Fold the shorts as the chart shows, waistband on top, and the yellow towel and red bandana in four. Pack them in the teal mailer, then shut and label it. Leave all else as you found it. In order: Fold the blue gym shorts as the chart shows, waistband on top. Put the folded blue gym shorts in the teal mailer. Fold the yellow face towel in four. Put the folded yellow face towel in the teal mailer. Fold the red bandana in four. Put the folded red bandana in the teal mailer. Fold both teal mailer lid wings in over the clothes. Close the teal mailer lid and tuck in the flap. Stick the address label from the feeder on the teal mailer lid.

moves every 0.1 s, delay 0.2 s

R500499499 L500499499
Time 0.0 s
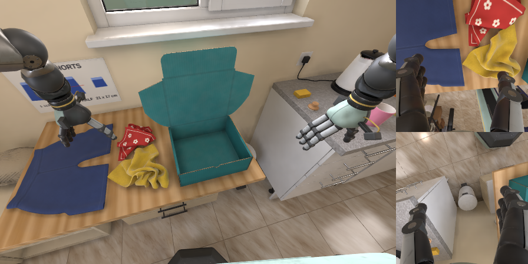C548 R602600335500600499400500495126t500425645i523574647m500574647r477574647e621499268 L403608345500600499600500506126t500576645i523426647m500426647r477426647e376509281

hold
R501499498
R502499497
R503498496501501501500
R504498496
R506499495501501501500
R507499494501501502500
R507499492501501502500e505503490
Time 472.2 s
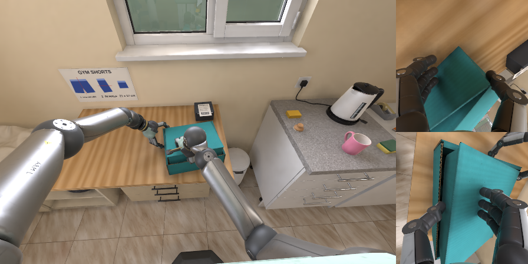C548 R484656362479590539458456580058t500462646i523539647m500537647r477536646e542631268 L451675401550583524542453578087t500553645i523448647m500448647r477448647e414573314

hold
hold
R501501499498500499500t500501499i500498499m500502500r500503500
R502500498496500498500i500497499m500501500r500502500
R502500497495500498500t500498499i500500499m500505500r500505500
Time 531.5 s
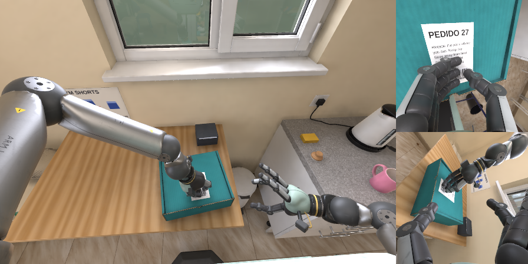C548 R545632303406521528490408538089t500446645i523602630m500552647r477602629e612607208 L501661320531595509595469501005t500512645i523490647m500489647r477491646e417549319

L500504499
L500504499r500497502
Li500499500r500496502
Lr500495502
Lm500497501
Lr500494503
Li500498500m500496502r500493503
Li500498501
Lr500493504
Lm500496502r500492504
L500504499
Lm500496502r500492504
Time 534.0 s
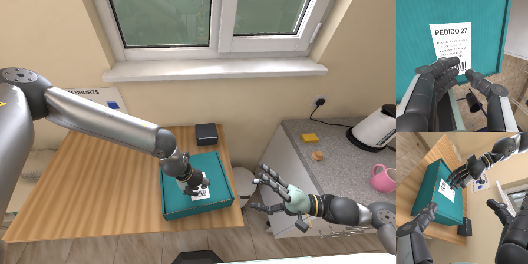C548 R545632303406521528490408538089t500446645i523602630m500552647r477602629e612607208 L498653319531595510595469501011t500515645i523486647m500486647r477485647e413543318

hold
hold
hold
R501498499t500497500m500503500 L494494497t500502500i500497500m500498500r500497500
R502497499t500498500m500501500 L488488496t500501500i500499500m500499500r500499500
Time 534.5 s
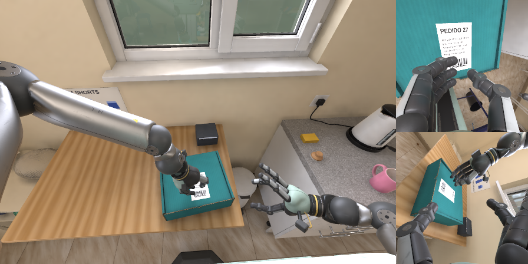C548 R545632303406521528490408538089t500446645i523602630m500552647r477602629e612607208 L496649318531595509595469501018t500519645i523483647m500483647r477483647e411540317

R502497498t500496500m500504500 L485485496t500504500i500495500m500496500r500496500
R503497498t500498500m500501500 L484486496t500501500i500499500m500499500r500499500
R503497499t500496500m500504500 L484487495t500504500i500496500m500496500r500496500
R503497500t500499500m500501500 L484488496t500501500i500500499m500499500r500499500
R503497500t500496500m500504500 L484489497t500504500i500496500m500496500r500496500e486489491
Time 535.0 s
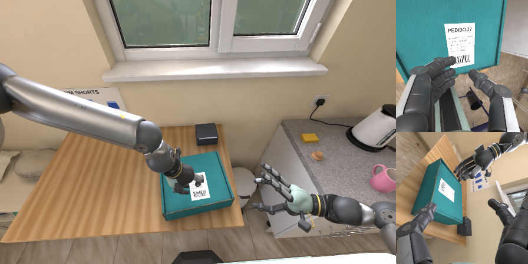C548 R547631303406521528490408538094t500443645i523602630m500555647r477602629e613606208 L491643317531595510595469501023t500521645i523480647m500480647r477480647e404536314

R503497499t500499500m500501500 L482489497t500501500i500499500m500499500r500499500
R503497499t500495500m500505500 L481490496t500504500i500496500m500496500r500496500
R502497499t500498500m500501500 L480492496t500501500i500499500m500499500r500499500
R502497499t500495500m500504500 L479493497500501499500t500504500i500496500m500496500r500496500
R502497499t500498499m500501499 L477494497499502498500t500501500i500499500m500499500r500500499
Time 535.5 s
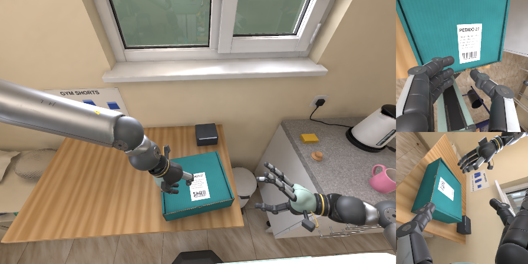C548 R549630303406521528490408538100t500440645i523602630m500558647r477602629e614605208 L482638315531595510595469501029t500524645i523477647m500477647r477477647e394531308

R502498499t500495499m500505499 L475494497499502498500t500504500i500496500m500496500r500496500
R501498499t500499500m500502500 L473494497499502498500t500501500i500499500m500499500r500499500
R501498499t500496500m500505500 L471495497499502497500t500504500i500496500m500497500r500496500
R501498498t500499500m500500501 L470495497499502497500t500501500i500499500m500500499r500499500e467512467
R501498498t500497500m500503500 L468495497499502498500t500504500i500496500m500496500r500496500e470512466
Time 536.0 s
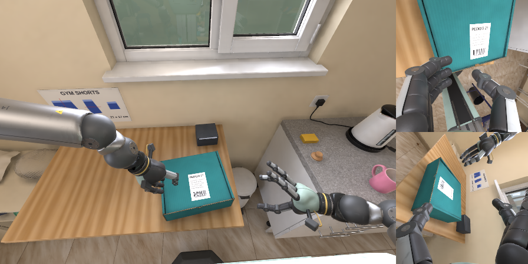C548 R551629303406521528490408538110t500435645i523602630m500563647r477602629e615605208 L469634314534594507594466499037t500528645i523474647m500473647r477474647e380531297

Rt500499500m500501500 L467495497499502498500t500501500i500499500m500499500r500499500e475509466
Rt500495500m500504500 L467495497499502498500t500504500i500496500m500496500r500496500e475512464
R501499499t500493500m500507500 L467496497499502498500t500501500i500499500m500499500r500499500e478515464
Rt500494501m500507500 L466497497498502498500t500504500i500496500m500496500r500496500
Rt500495500 L466496497498502498500t500501500i500499500m500499500r500499500
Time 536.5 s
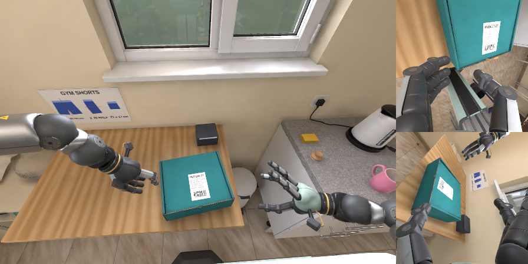C548 R551629303406521528490408538117t500432645i523602630m500567647r477602629e615604208 L452632313539592504592461496042t500530645i523471647m500471647r477471647e363537277

L467496497499502498500t500504500i500496500m500496500r500496500
L468497497499502498500t500501500i500499500m500499500r500499500
Rt500499500 L469497497499502498500t500504500i500496500m500496500r500496500
L470497497499503498500t500501500i500499500m500499500r500499500
L471497497499503498500t500505500i500496500m500496500r500496500
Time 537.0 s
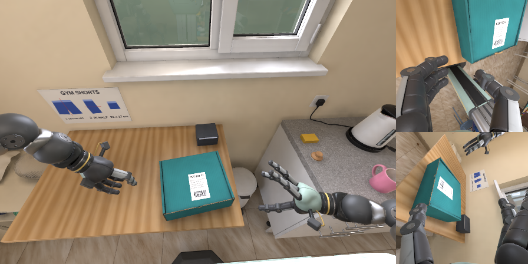C548 R552628303406521528490408538126t500425645i523602630m500574647r477602629e615604209 L434630312543590500590457494049t500534645i523467647m500467647r477467647e355543259

L473497498499502498500t500502500i500499500m500499500r500499500
L475497498499502498500t500505500i500496500m500496500r500496500
L478498497499502498500t500501500i500499500m500499500r500499500
L481498498499502498500t500504500i500496500m500496500r500496500
L483498498499502498500t500501500i500499500m500499500r500499500
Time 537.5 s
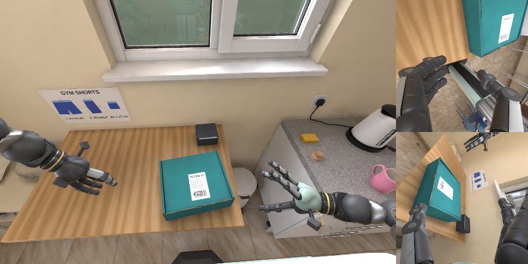C548 R552628303406522528490408538126t500424645i523602630m500574647r477602629e616604209 L418628312547588497588453490055t500537645i523464647m500465647r477464647e352546249

L486498497499501499500t500505500i500496500m500495500r500496500
L487498497t500502500i500499500m500499500r500499500
L488498497t500505500i500496500m500496500r500496500
L489498497t500502500i500499500m500499500r500499500
L491499497t500505500i500495500m500495500r500495500
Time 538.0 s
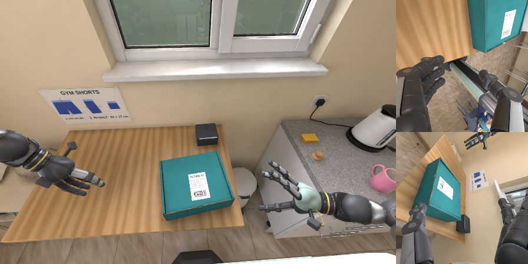C548 R552628303406522528490408538126t500424645i523602630m500574647r477602629e616604209 L409627311550587494586450489063t500541645i523461647m500460647r477461647e352547245

L492499497t500502500i500498500m500498500r500498500
L493499497t500504500i500495500m500495500r500495500
L494499497t500507500i500493500m500493500r500493500
L497499498t500510500i500490500m500490500r500490500
Lt500512500i500489500m500489500r500489500
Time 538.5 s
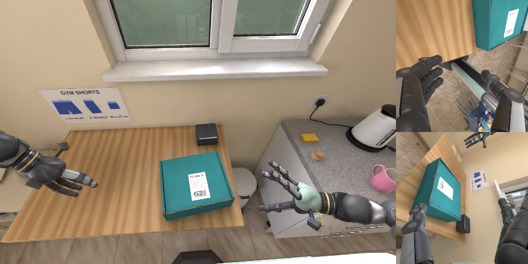C548 R552628303406522528490408538126t500424645i523602630m500574647r477602629e616604209 L404627310550587494586450489070t500545645i523457647m500457647r477457647e352548243

Lt500512500i500489500m500489500r500488500
Lt500513500i500489500m500489500r500488500
Li500488500m500488500r500488500
Lt500511500i500488500m500489500r500489500
Lt500514499i500491500m500489500r500489500
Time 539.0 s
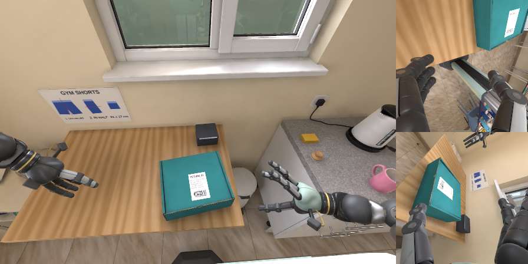C548 R552628303406522528490408538126t500424645i523602630m500574647r477602629e616604209 L403627309550587494586450489100t500559646i523442647m500442647r477441647e352548243

R502499499 Lt500510500i500493500m500492500
L500499499t500507500
R501500499 Lt500502500r500499500
Li500499500
hold
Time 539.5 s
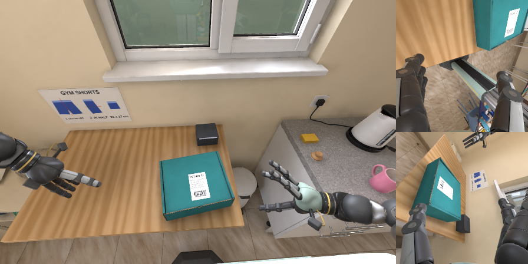C548 R552628303406522528490408538126t500424645i523602630m500574647r477602629e616604209 L403627309550587494586450489126t500575645i523427647m500426647r477426647e352548243

hold
hold
hold
hold
hold
